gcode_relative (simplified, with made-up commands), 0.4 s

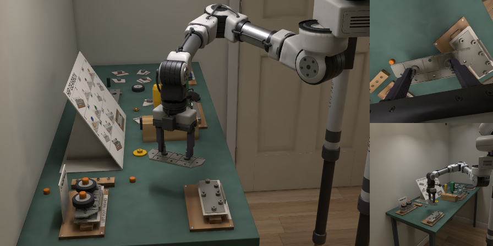R 648 66 132, 0 0 -100, -87 49 0, 78. Base. Camera 713 1332 781, -7 -91 -41, -100 8 -1

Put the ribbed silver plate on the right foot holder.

G91 G1 X-5.3 Y14.4 Z8.9 A-0.1 B0.0 C16.1 S67.5
